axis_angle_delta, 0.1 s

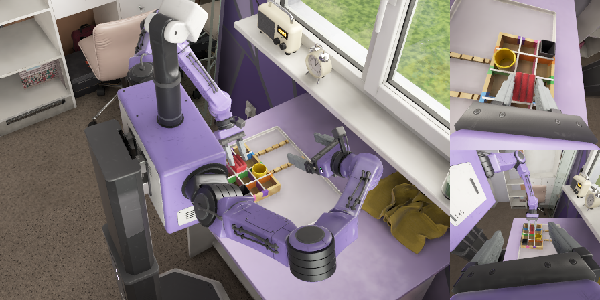R 382 -139 1185, -20 91 -37, 96 26 11, 94. L 354 190 822, 5 -64 -76, -100 -9 1, 43. Base. Camera -276 -964 2276, 31 61 -73, 90 -44 1

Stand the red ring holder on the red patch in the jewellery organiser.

right position: 0.0 0.0 0.0
left position: -0.1 -0.1 -1.4; rotation: 0.70 -0.71 0.08 1.0; gripper: 3.3
base: 0.0 0.0 0.0
